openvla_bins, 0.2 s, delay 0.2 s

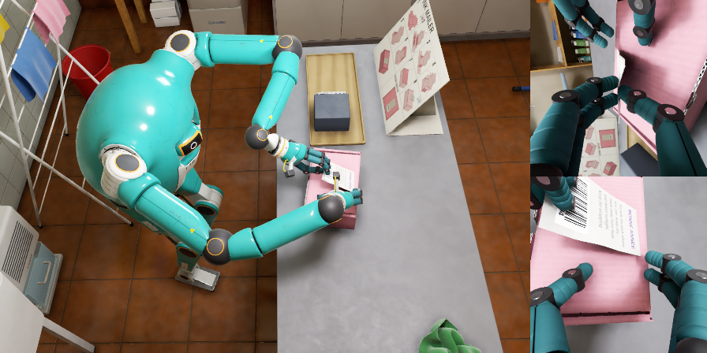R 230 56 1477, 28 -12 95, 96 -4 -29, 60, tips 0 -39 145, 12 38 147, -12 38 147. L 178 -21 1482, 85 38 36, -50 39 77, 0, tips 0 7 145, 12 -8 146, -12 -6 147. Base. Camera 1386, -7 -54 -84

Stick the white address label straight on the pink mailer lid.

128 128 128 128 128 128 131 128 128 128 128 128 128 128 128 128 125 132 135 128 128 128 0 128 128 128 128 128 128 128 128 128 128 128 128
